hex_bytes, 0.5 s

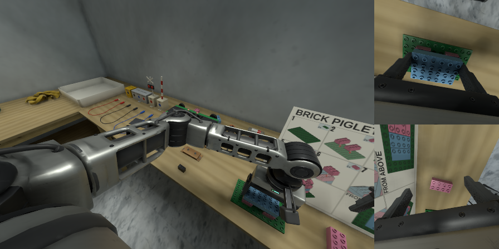R 448 388 70, 0 100 0, -22 0 -98, 110. L 235 430 165, 0 100 0, -83 0 56, 95. Base. Head 28 38. Camera 478, 0 61 79, 100 0 0

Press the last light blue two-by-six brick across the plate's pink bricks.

8008008008008008000108017FA8D08008008003B2800800800800800
